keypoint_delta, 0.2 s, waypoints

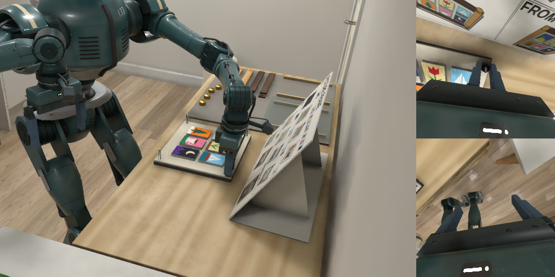R -308 529 889, 0 100 -1, -65 -1 -76, 110. L 104 665 986, -1 100 1, -28 0 -96, 19. Base. Camera 1504, 4 51 86, 100 -7 0

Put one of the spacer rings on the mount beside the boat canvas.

R500500500 L500509500505500518495500482 B500500500
